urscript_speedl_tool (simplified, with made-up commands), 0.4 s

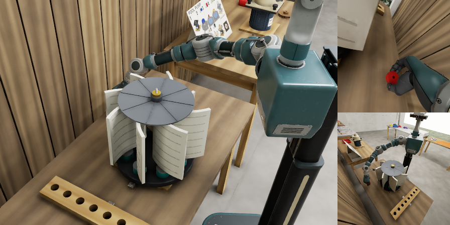R -178 1056 1269, 0 100 -1, -84 0 -54, 30, tips 15 22 124, 24 67 125, 5 68 125, -10 41 57, -22 41 51. Base. Camera 1801, 3 64 76, 100 -4 0

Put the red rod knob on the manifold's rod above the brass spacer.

speedl(in_tool([0.064, 0.029, -0.167, 0.00, 0.00, -0.57]), a=5)
rq_move(214)
set_thumb([0.000, 0.000, 0.000])
set_index([0.000, 0.000, 0.000])
set_middle([0.000, 0.000, 0.000])
set_ring([-0.001, 0.003, -0.002])
set_little([0.000, 0.000, 0.000])
set_base([0.000, 0.000, 0.000])
